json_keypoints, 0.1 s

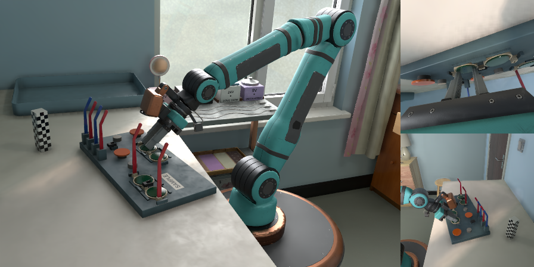R 454 123 41, 70 18 -69, -24 97 0, 25. Camera 545 1182 539, -21 -89 -40, -98 21 4
{"arm": {"points": [370.3, 101.9, 124.0, 459.6, 100.9, 40.7, 448.6, 145.0, 40.7]}}

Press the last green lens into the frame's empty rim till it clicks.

{"arm": {"points": [374.1, 100.7, 140.3, 463.5, 100.5, 57.0, 452.1, 144.4, 57.0]}}
